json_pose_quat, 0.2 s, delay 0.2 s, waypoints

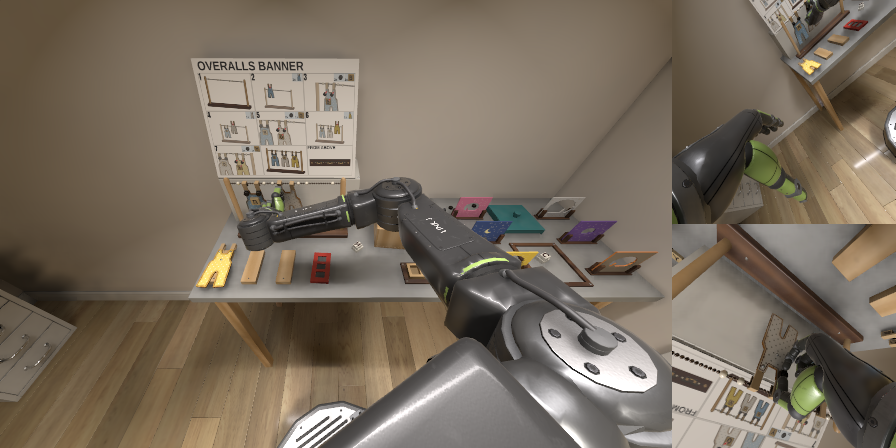R 645 -164 170, 85 -47 25, 27 -3 -96, 4, tips 17 33 106, 19 59 108, 7 45 62, -10 43 56, -22 42 51. L 328 483 239, 0 -1 -100, -81 58 -1, 96, tips 15 12 123, 21 -106 124, 4 -106 125, -13 -107 122, -28 -104 102. Base. Head -30 44. Camera 93 -38 562, 62 -36 -69, -49 -87 0
{"right": {"position": [0.645, -0.164, 0.170], "rotation": [0.438, -0.282, 0.541, -0.660], "gripper": 0.004, "thumb": [0.017, 0.033, 0.106], "index": [0.019, 0.059, 0.108], "middle": [0.007, 0.045, 0.062], "ring": [-0.010, 0.043, 0.056], "little": [-0.022, 0.042, 0.051]}, "left": {"position": [0.328, 0.483, 0.239], "rotation": [0.000, 0.456, -0.890, 0.005], "gripper": 0.096, "thumb": [0.015, 0.012, 0.123], "index": [0.021, -0.106, 0.124], "middle": [0.004, -0.106, 0.125], "ring": [-0.013, -0.107, 0.122], "little": [-0.028, -0.104, 0.102]}, "base": [0.000, 0.000, 0.000], "head": [-0.517, 0.767]}

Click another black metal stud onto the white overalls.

{"right": {"position": [0.652, -0.167, 0.172], "rotation": [0.459, -0.257, 0.498, -0.689], "gripper": 0.000, "thumb": [0.017, 0.039, 0.103], "index": [0.019, 0.053, 0.105], "middle": [0.007, 0.044, 0.063]}, "left": {"position": [0.328, 0.484, 0.239]}, "head": [-0.508, 0.761]}
